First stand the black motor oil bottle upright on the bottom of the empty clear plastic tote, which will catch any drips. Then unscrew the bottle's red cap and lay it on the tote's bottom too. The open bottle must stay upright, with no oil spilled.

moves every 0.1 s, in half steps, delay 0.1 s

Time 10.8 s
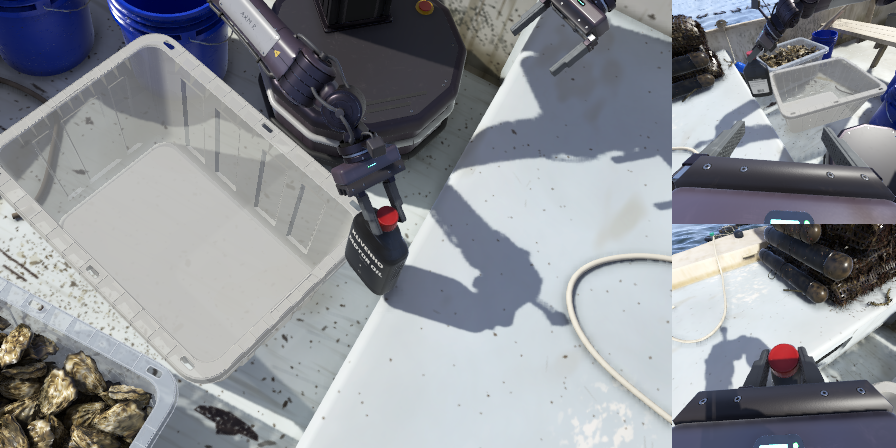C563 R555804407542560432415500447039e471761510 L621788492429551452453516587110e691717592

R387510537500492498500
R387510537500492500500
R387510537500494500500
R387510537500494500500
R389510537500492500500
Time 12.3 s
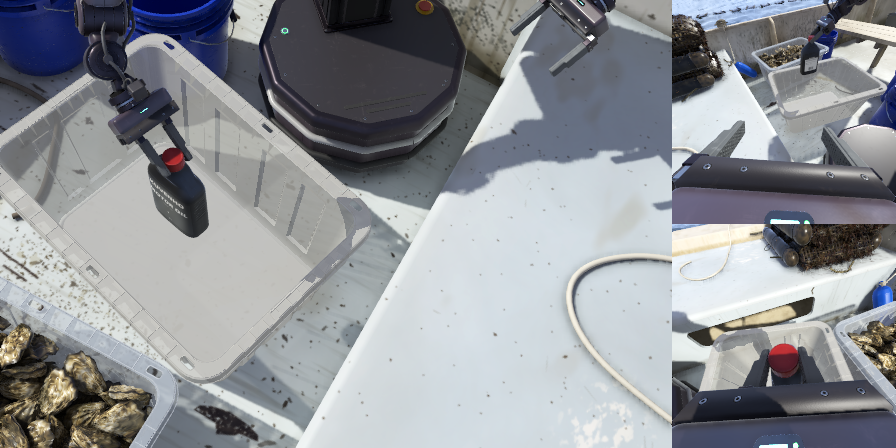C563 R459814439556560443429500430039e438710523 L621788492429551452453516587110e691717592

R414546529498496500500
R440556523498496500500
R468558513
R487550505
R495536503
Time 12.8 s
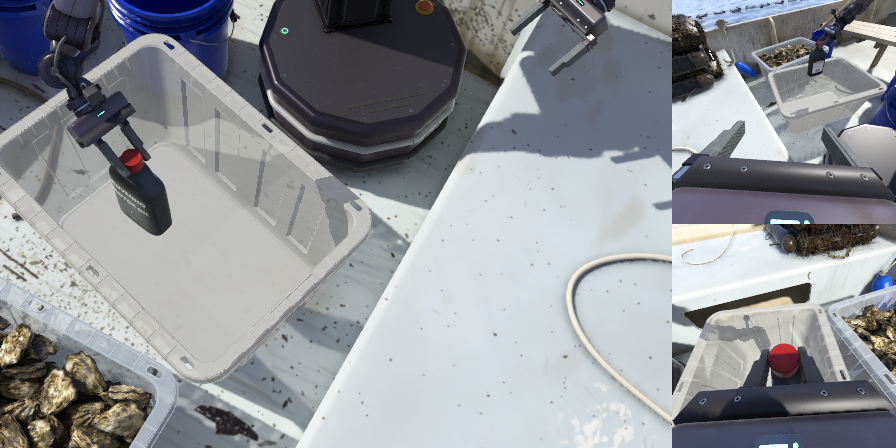C563 R441829444559559445432500427039e439730531 L620788492429551452453516587110e691717591

R497516503
hold
R500496502
hold
hold
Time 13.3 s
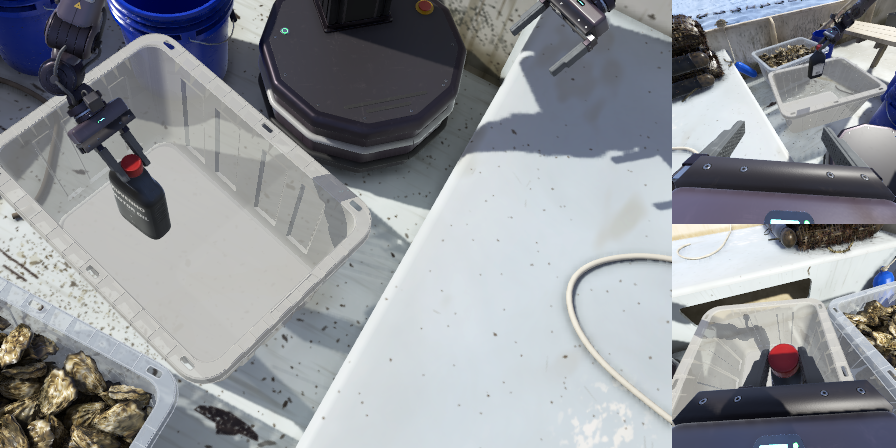C563 R441832444558560445432500427039e441735530 L621788492429551452453516587110e691717592

hold
hold
R503494503
hold
hold
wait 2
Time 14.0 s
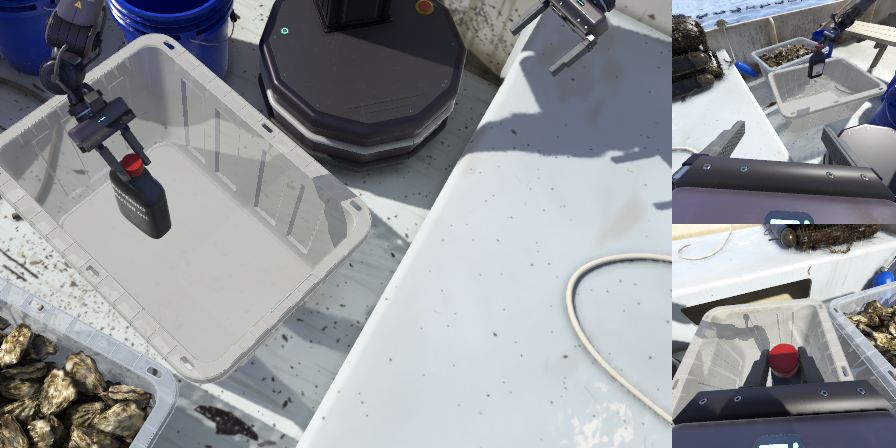C563 R441832445558560445432500427039e440735530 L621788492429551452453516587110e691717592

R502500502
R502504502e502508498 Le500506500
R500506500e502512498 Le500508502
R498508500e500514498 Le501510504
R500510502e500516498 Le501510504
R501514504e500518500 L500498502e499512504
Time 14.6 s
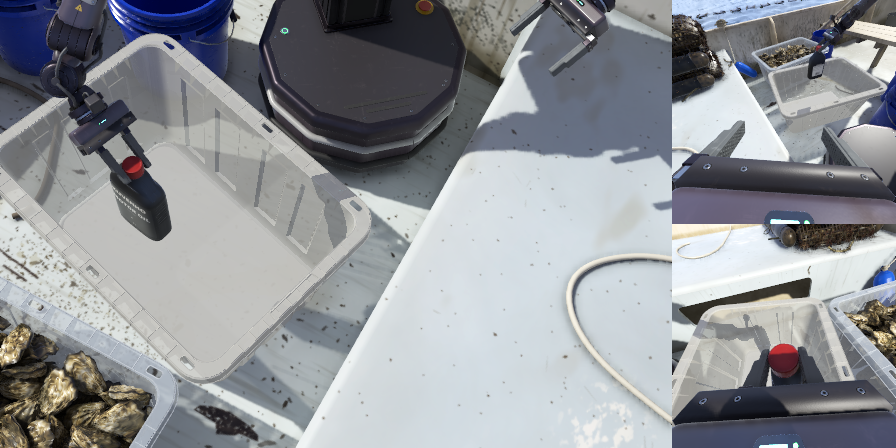C563 R441834444558560445432499427039e441737530 L621788492429551452453516587110e691718592

R500516502500500500500e500520498 Le499514504
R500520502e500524498 Le499516506
R502522500e500526500 Le499518506
R500524502e500530500 Le500520508
R500528502e500532500 Le500522508
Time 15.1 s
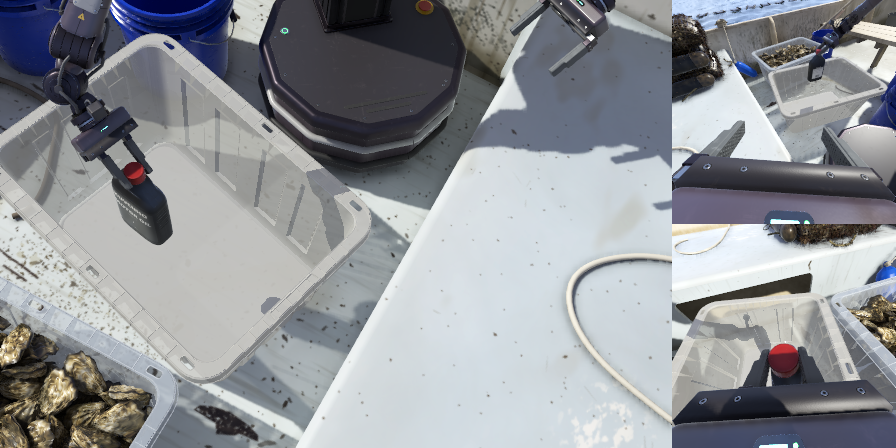C563 R441840444558560445432500427039e441743530 L621788492429551452453516587110e691722594

R500530502e500534498 L500498502e500524508
R500532502e500534498 Le498526509
R500532502e500536500 Le498528509
R500534500e500540500 L502498502e498528509
R500536502e502542498 Le498530509
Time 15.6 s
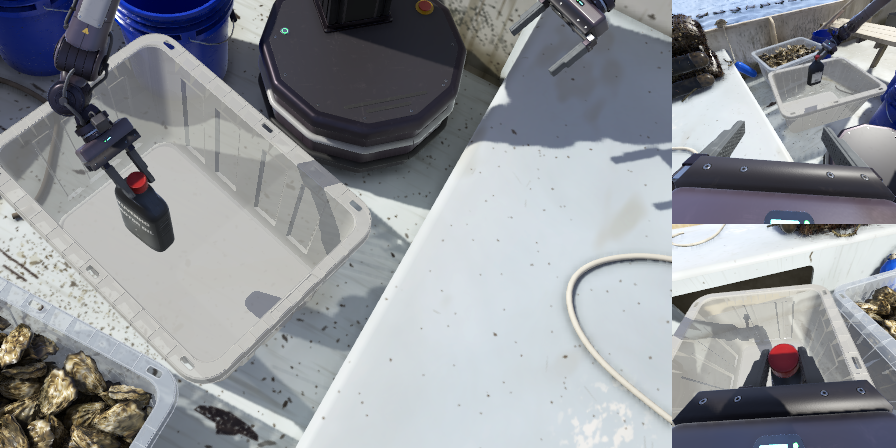C563 R441850445558560445432500427039e441752530 L620788492429551452453516587110e690729597

R500538502e502542498 Le498532509
R502540502e502544498 Le497532507
R502540502e503544497 Le499532506
R500538502e503542497 Le499530504
R500534500e502538498 Le499530504
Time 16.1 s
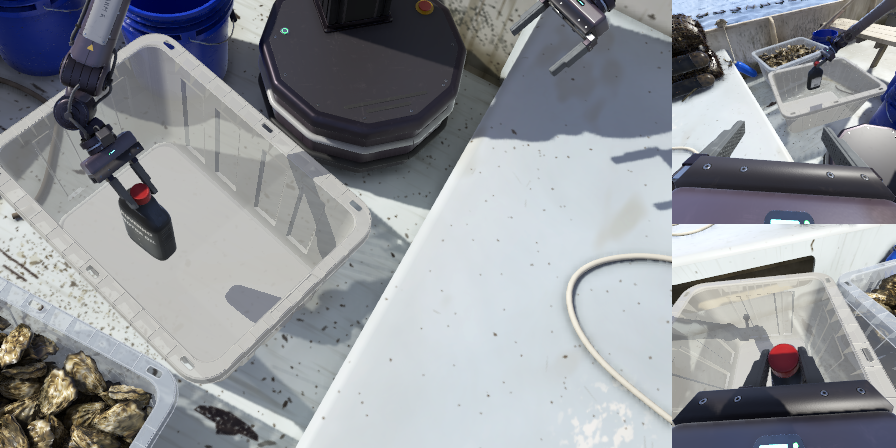C563 R441862445558560445432500427039e441764530 L620788492429551452453516587110e690737599

R500534502e500538498 Le499532504
R500534500e500538500 Le499534504
R500536502e500540500 Le498536502
R500534502e500538500 Le500538502
R500532502e500536498 Le500536500
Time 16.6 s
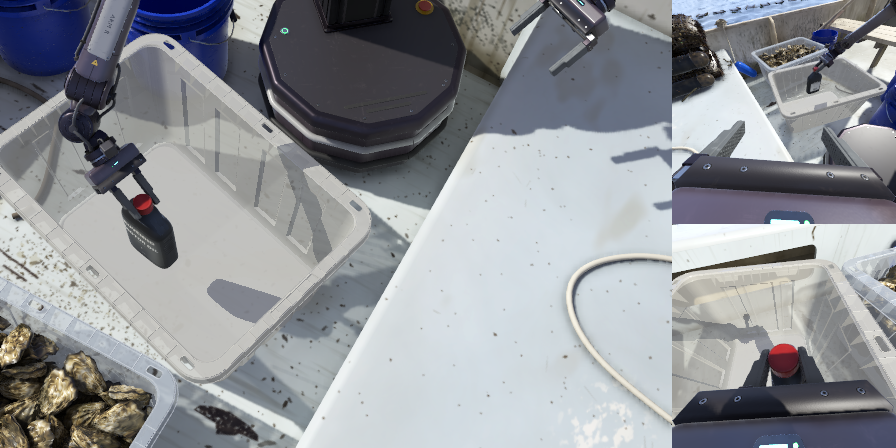C563 R441871445558560445432500427039e441775529 L621788492429551452453516587110e689746601

R500530502e500536498 Le500534500
R500532500e500536500 Le500532500
R500534500e500538498 Le500536498
R500534500e500538500 Le502540498
R500534502e500538500 Le501540496
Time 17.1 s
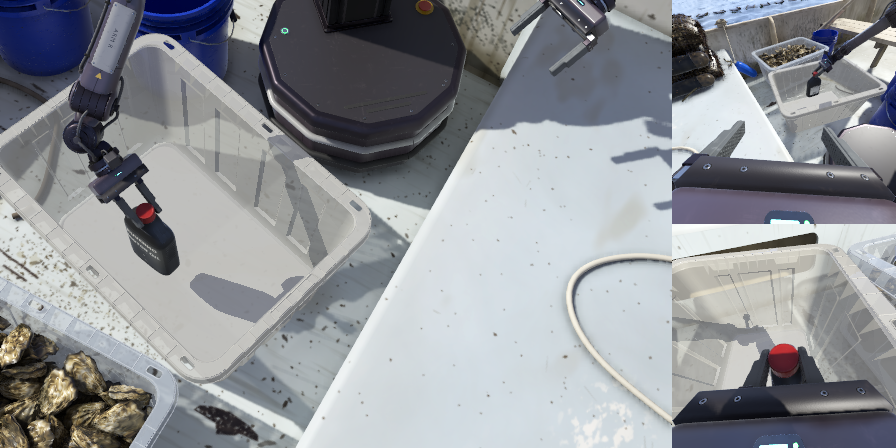C563 R441883445558560445432500427039e441785529 L621788492429551452453516587110e689755601

R500534502e500538500 Le501540494
R500534502e500538500 Le503540493
R500534502e500538498 Le502538491
R500534502e500536498 Le502538491
R500530500e498536500 Le502540489
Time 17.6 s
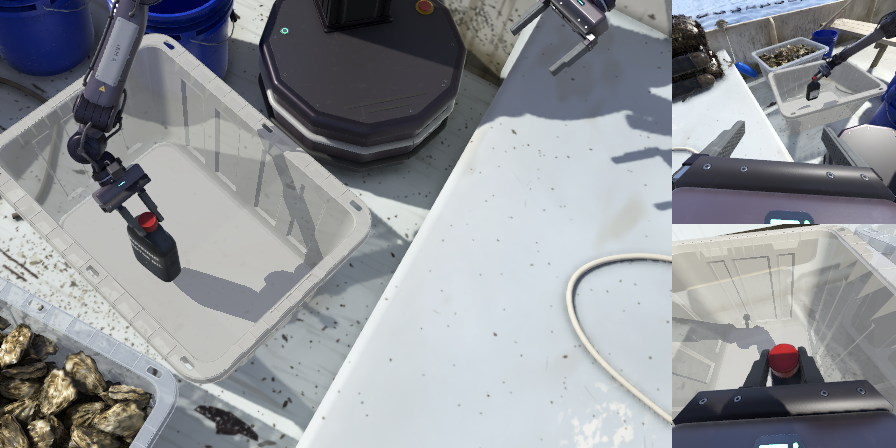C563 R441893445559560445432500427039e441795529 L620787492429551452453516587110e689766600

R500528500e497534503 Le503542487
R500526502e497530503 L500500502e503542485
R502524500e498528500 Le503538485
R500520500e500526498 Le503530487
R500518500e500522500 Le502524489
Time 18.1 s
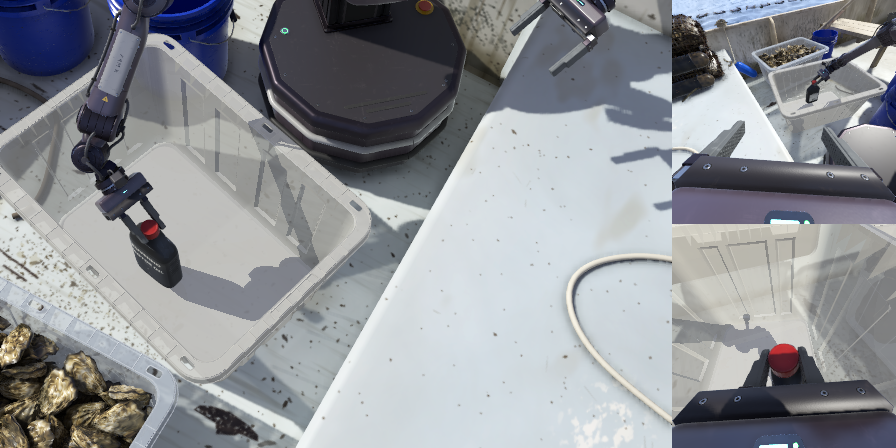C563 R441902445559560445432500427039e441804530 L621788492429551452453516587110e690777597

R500516502e500520500 Le502520489
R500514502e502518500 Le502518491
R500512500e502514498 Le503514493
R500508500e500514498 L500502502
R500504502
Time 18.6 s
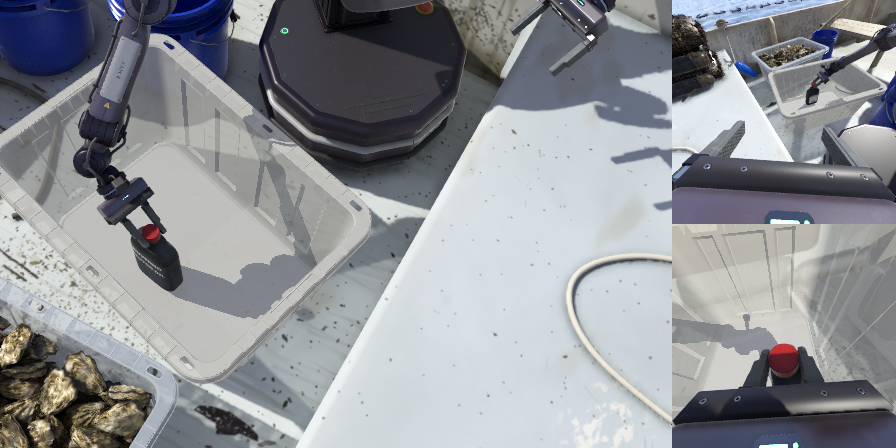C563 R441907445559560445432500427039e441809530 L621788492429551452453516587110e691782595

R500500502
hold
hold
hold
R500502502
R500506500
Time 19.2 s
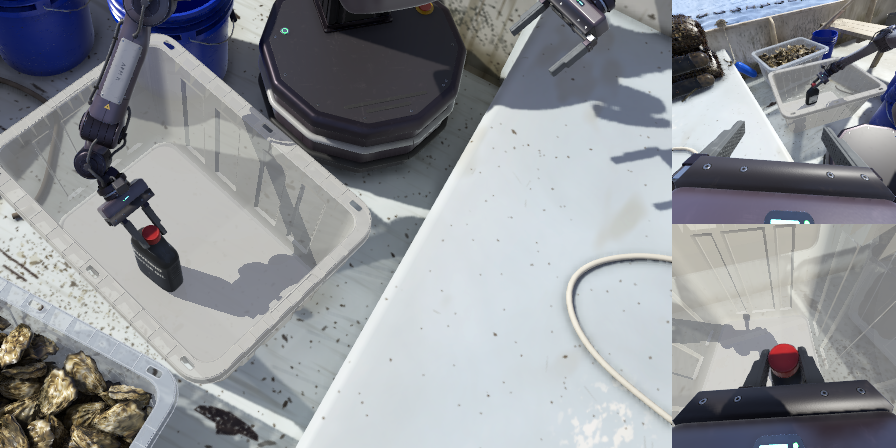C563 R441908445558560445432500427039e441810530 L620788492429551452453516587110e691783595

R500508500
R502508500
R500510502
R500498500
R501498504
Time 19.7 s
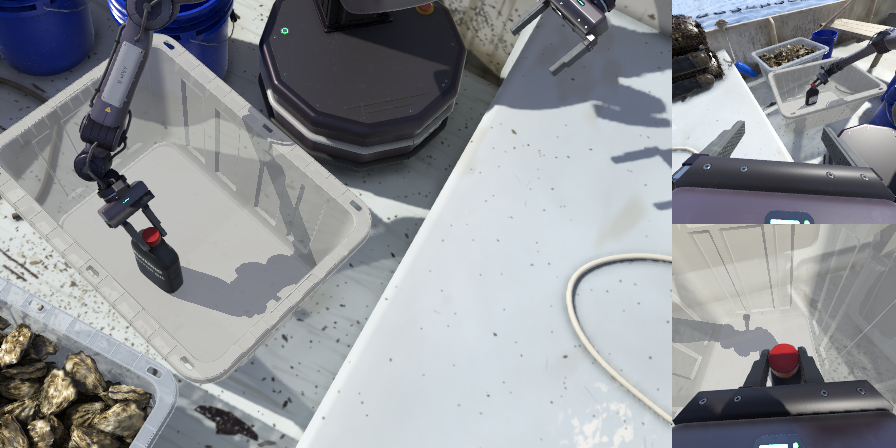C563 R441909444559560445432500427039e442812529 L621788492429551452453516587110e691783595

hold
hold
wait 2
R500498502500500500510
R500498502500500500508
hold
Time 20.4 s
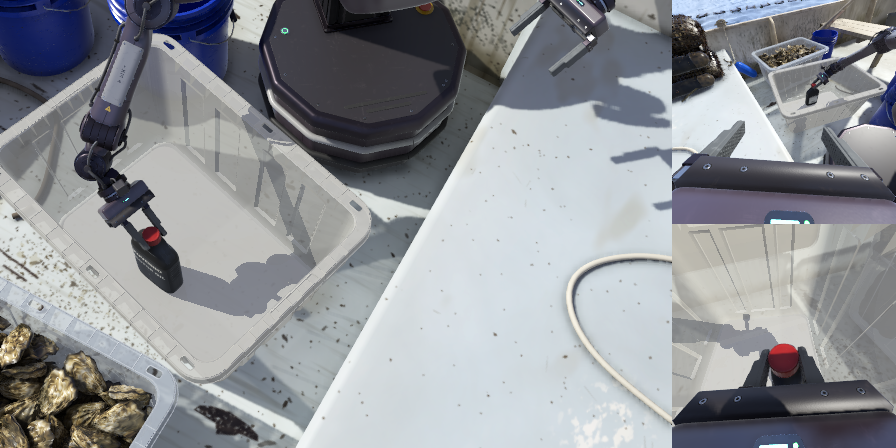C563 R441909444558560445432500427039e441812529 L620788492429551452453516587110e691783595

hold
hold
hold
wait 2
R500498500500510500516
R498496498500522500500
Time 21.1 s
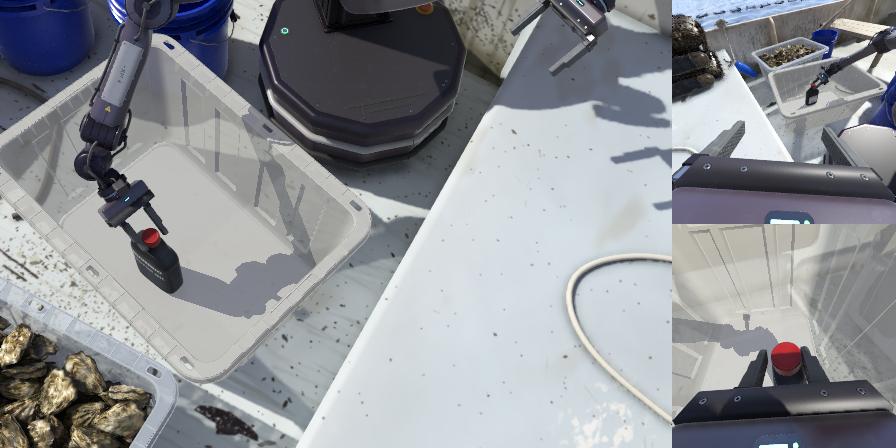C563 R441909445558560445432500427047e441812529 L620788492429551452453516587110e691783595

R495492497500534502500
R495490495500544502500
R495490495500550500500
R493490495500554500500
R493494497502558500500
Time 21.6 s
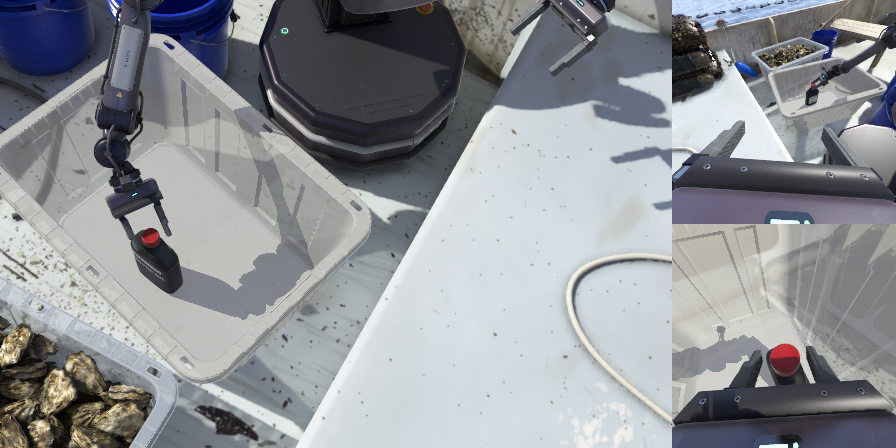C563 R440908443536561429411500454063e437805537 L620788492429551452453516587110e691783595

R494496499502558500500
R492498502500556500500e498502521
R490498502500556502500e501518524
R490500502502558502500
R492498502502558500500
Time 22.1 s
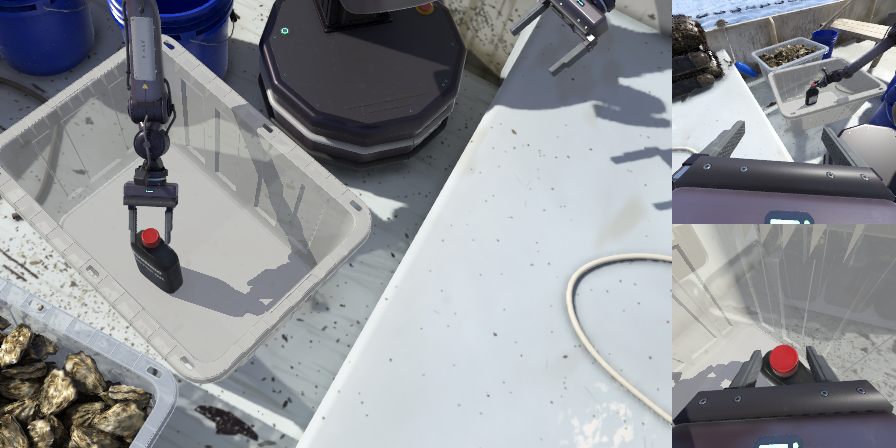C563 R438907443495562421400500507063e436803542 L620788492429551452453516587110e691783594

R495498503502558500500
R493498504502556502500 L500498502
R493500504502556500500
R495502505500556500500
R495502505500556500500
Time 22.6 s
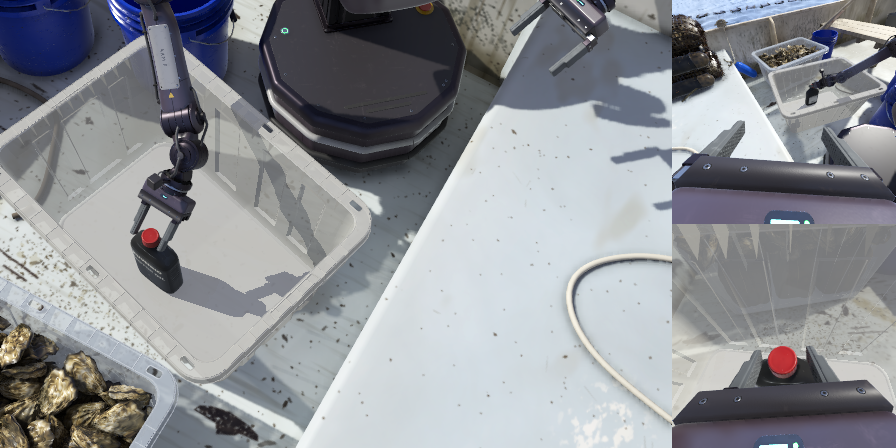C563 R436907444455563437418500558063e441816546 L621788492429551452453516587110e691783594

R495504505502552500500
R497504507502544500500
R499502504502536500500
R499500504500528500500
R498500502500518500460
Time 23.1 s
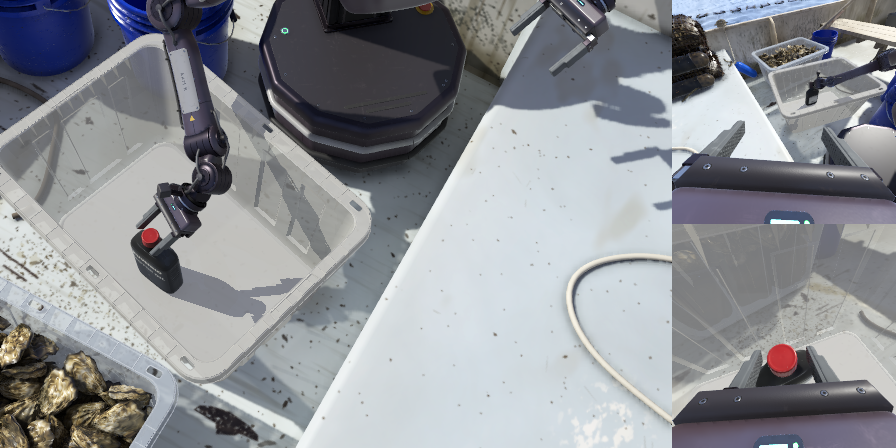C563 R435908445433564463452500588063e450831542 L621788492429551452453516587110e691783594

R498500502500510500460
R498498502500504500460
hold
R500498500500498500460
R500498500500498500460
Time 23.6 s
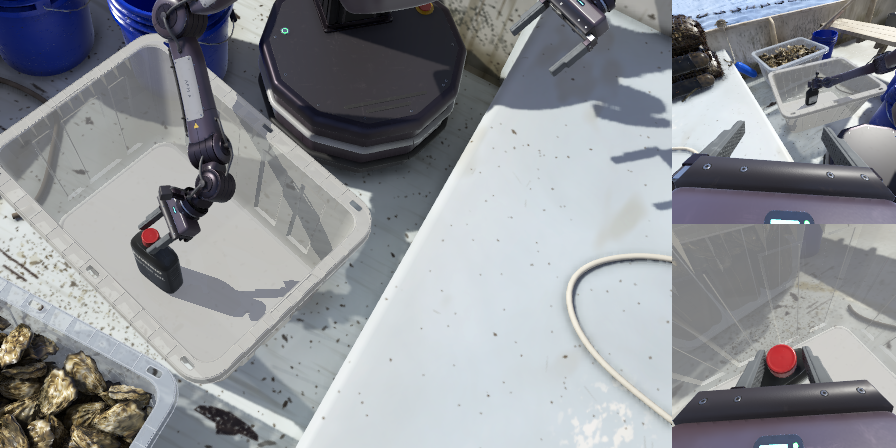C563 R435909445430564470460500592044e452833540 L621788492429551452453516587110e691783594

R500500500500500500490
R500500500500500500490
R500498500500500500490
hold
hold
R492496493
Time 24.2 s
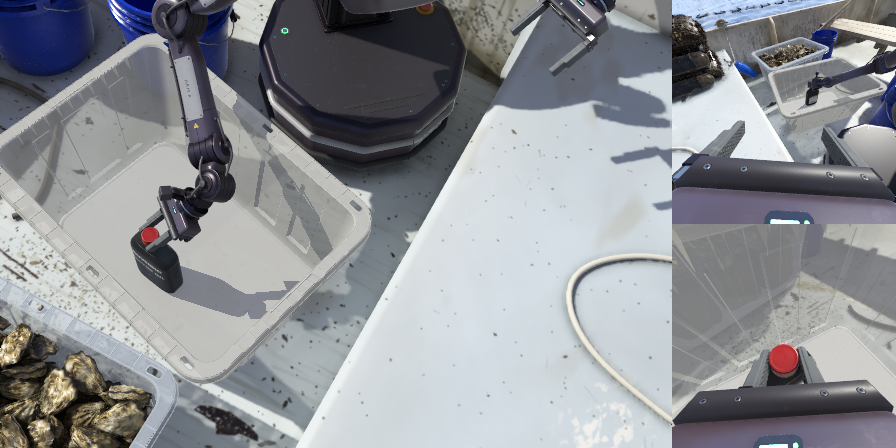C563 R435909445430564469460499592039e452833540 L621788492429551452453516587110e691783594

R486492485500500498500
R479488478501500496500
R474488473503500497500
R470490468505500497500
R470494466505500495500
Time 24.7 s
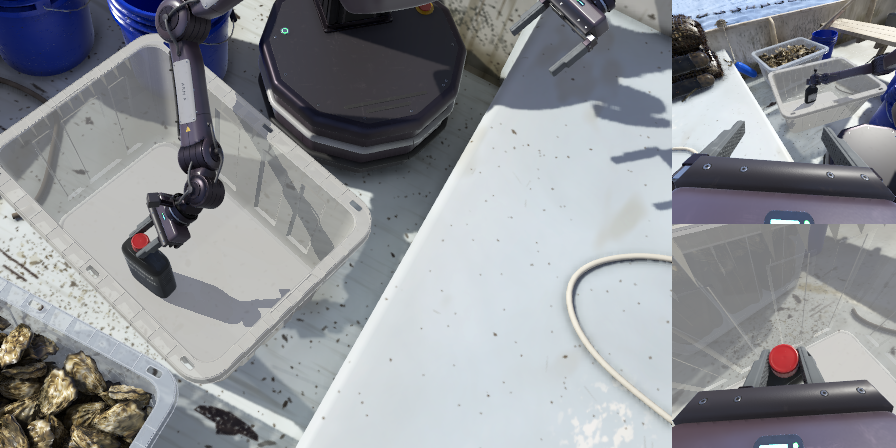C563 R430907440431566471460498592039e454835538 L621788492429551452453516587110e691783594

R472496467503500495500
R475498471503500497500
R478500476503500497500
R481502480
R484502481502498498500
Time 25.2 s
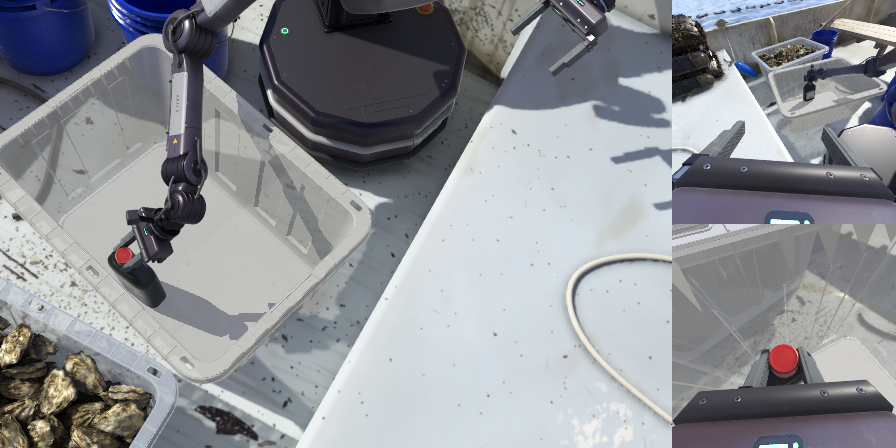C563 R423907432434570474460496592039e458837531 L621788492429551452453516587110e691783595

R486500485
R490498490
R492500493
R495512497
R500522498
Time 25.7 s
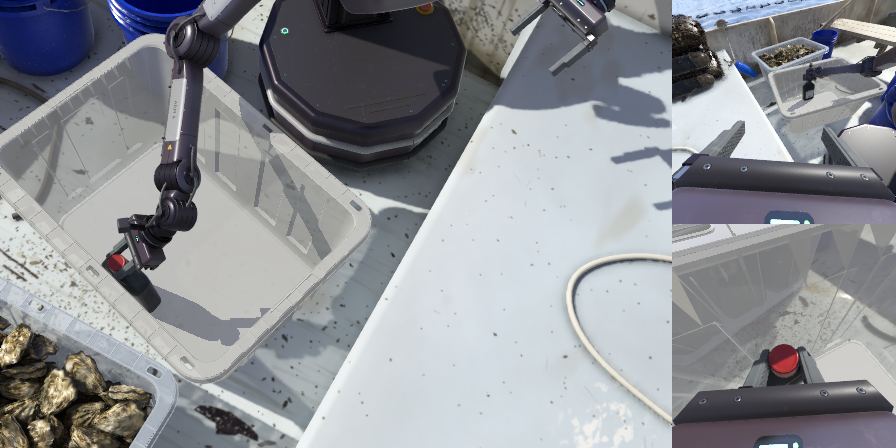C563 R420909428435571474459496591039e460837527 L621788492429551452453516587110e691783595

R500532500
R498540500
R498542502499490496500
R500542502499480496500e500508516
R500542502499470494500
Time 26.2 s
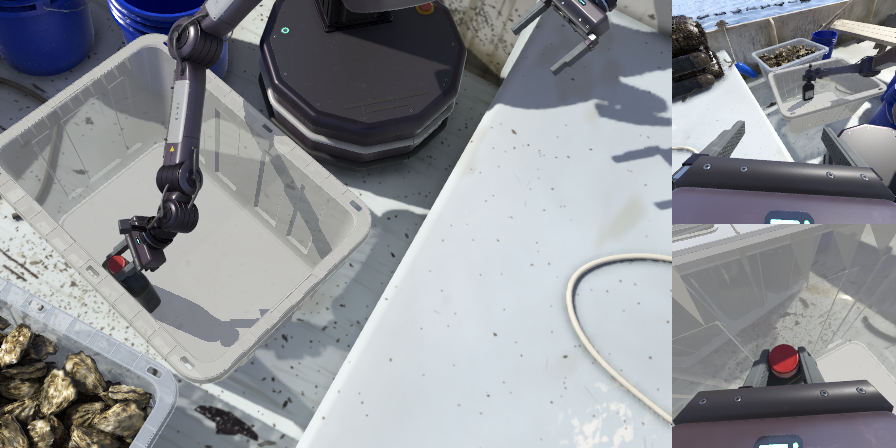C563 R420909427434570473458496591039e461837525 L621788493428550452453516587110e691783594

R500542502501462494500
R498542502501456494500
R500542502501452494500
R501542504501452494500
R501542506501454494500
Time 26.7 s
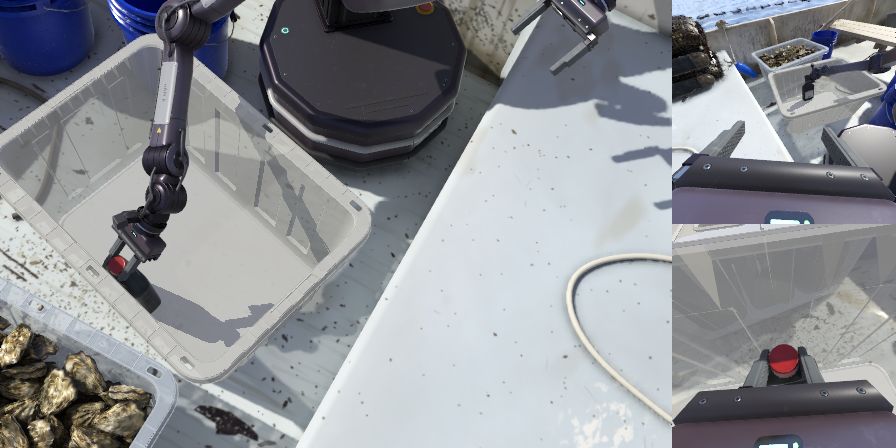C563 R421909426450571450429500571039e454834534 L621788493428551452453516587110e691783594

R502542508501458496500
R502542510501464496500
R500542510503478497500
hold
hold
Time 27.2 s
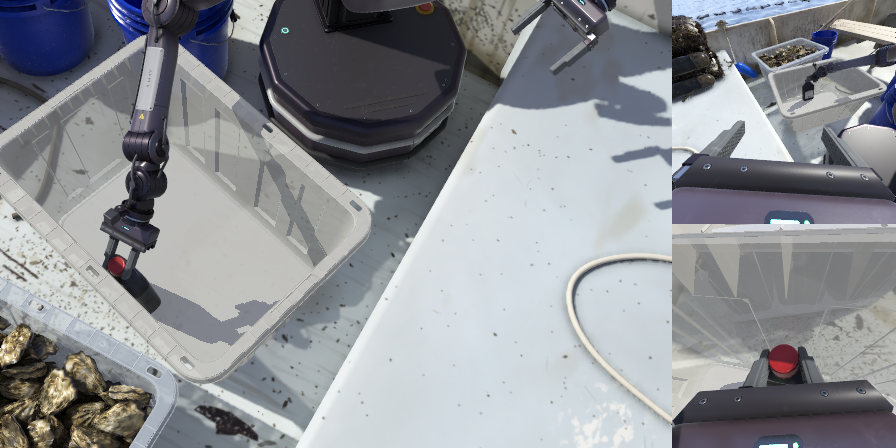C563 R421909425469570436412503547039e448827538 L621788493428551452453516587110e691783594

R501518512
R503498516e491492514
R511492520504500501500e492492520
R517488523500500502500
R522486526495500503500
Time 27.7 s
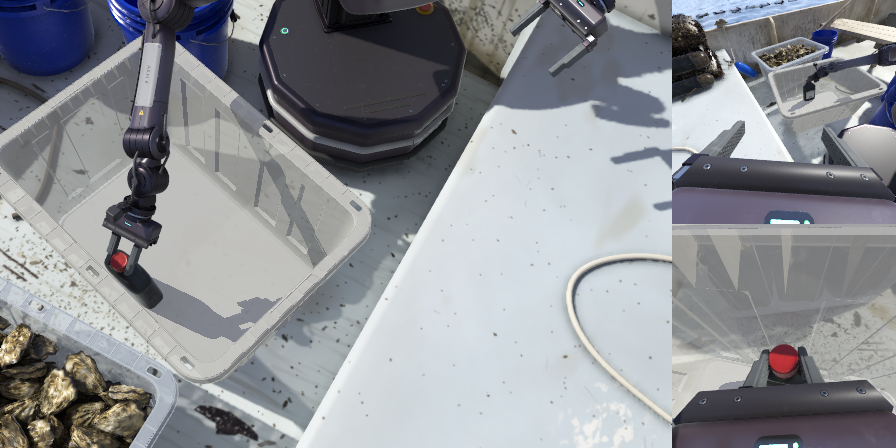C563 R422909428469571437412502547039e446825541 L620788492429551452453516587110e691783594

R530492534493500506500
R533494538493500506500
R535494539493500506500
R532496536495500505500
R530500532495500505500
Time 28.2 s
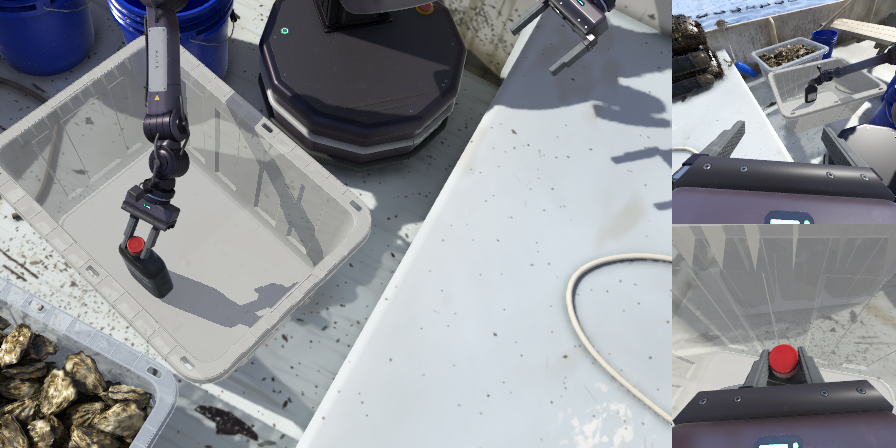C563 R431906438465566433412501547039e444822550 L620788492429551452453516587110e691783595

R526502527
R522504526497500503500
R518504518497500503500
R514506515497500503500
R510504510
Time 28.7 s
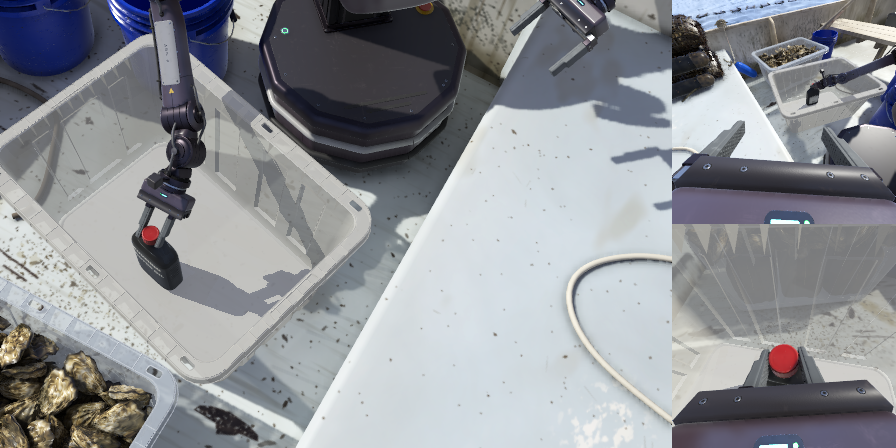C563 R437908444463563432412499547039e444822555 L621788492429551452453516587110e691783594

R508506508498500500512
hold
hold
R500502502
hold
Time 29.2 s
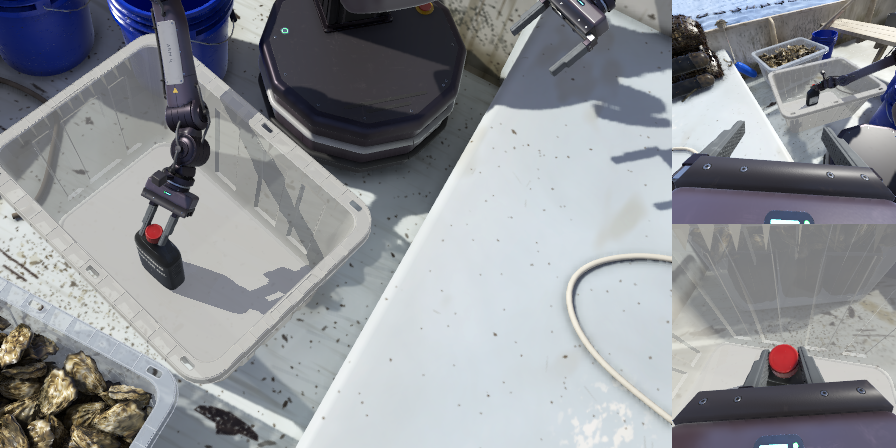C563 R439908445463561430412500547039e444822555 L621788492429551452453516587110e691783594

hold
hold
Re490484484
Re478464464
Re475454452
Re480454453
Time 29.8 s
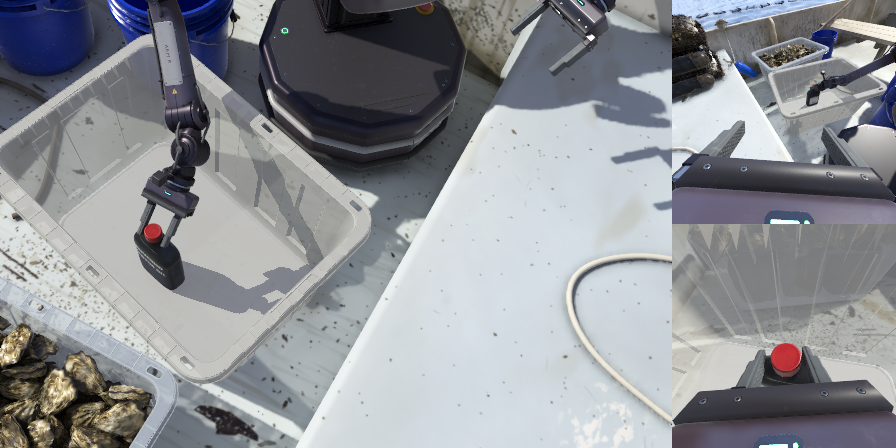C563 R439909446463562431412500547051e442819552 L621788492429551452453516587110e691783595

Re485458452
Re490462453
Re493466457
Re496470462
Re499474466
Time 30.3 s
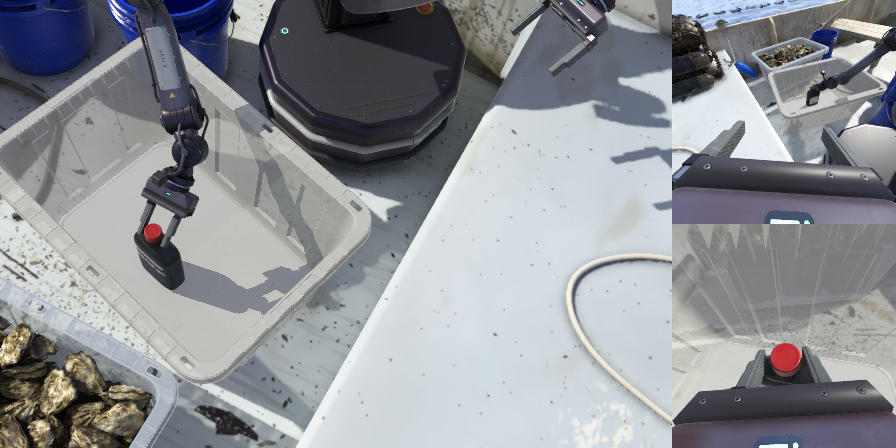C563 R439909446463562431412500547051e438807539 L621788492429551452453516587110e691783594

Re501480467
Re502482471
Re502484479
Re502490483
Re502492483
